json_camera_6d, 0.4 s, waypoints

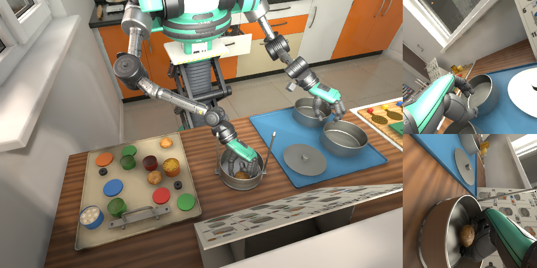R 135 140 699, -6 96 28, 97 12 -22, 32, tips 15 14 124, 15 78 126, 6 44 72, -10 40 64, -21 39 58. L 464 -56 782, 30 81 50, -73 -15 67, 30, tips 15 -24 124, 24 -69 125, 6 -70 125, -10 -40 66, -21 -39 59. Base. Camera 624, -5 -71 -70
{"right": {"position": [0.135, 0.140, 0.699], "rotation": [0.243, -0.261, 0.934, 0.968, 0.122, -0.218], "gripper": 0.032, "thumb": [0.015, 0.014, 0.124], "index": [0.015, 0.078, 0.126], "middle": [0.006, 0.044, 0.072], "ring": [-0.010, 0.040, 0.064], "little": [-0.021, 0.039, 0.058]}, "left": {"position": [0.464, -0.056, 0.782], "rotation": [-0.620, 0.565, -0.544, -0.726, -0.151, 0.671], "gripper": 0.030, "thumb": [0.015, -0.024, 0.124], "index": [0.024, -0.069, 0.125], "middle": [0.006, -0.070, 0.125], "ring": [-0.010, -0.040, 0.066], "little": [-0.021, -0.039, 0.059]}, "base": [0.000, 0.000, 0.000]}

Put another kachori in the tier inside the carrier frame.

{"right": {"position": [0.134, 0.133, 0.693], "rotation": [0.243, -0.261, 0.934, 0.968, 0.122, -0.218], "gripper": 0.033, "thumb": [0.015, 0.013, 0.124], "index": [0.015, 0.080, 0.126], "middle": [0.006, 0.044, 0.073], "ring": [-0.010, 0.040, 0.065], "little": [-0.021, 0.039, 0.059]}, "left": {"position": [0.464, -0.056, 0.782], "rotation": [-0.620, 0.565, -0.544, -0.726, -0.151, 0.671], "gripper": 0.031, "thumb": [0.015, -0.024, 0.124], "index": [0.024, -0.070, 0.125], "middle": [0.006, -0.070, 0.125], "ring": [-0.010, -0.040, 0.066], "little": [-0.021, -0.039, 0.059]}, "base": [0.000, 0.000, 0.000]}
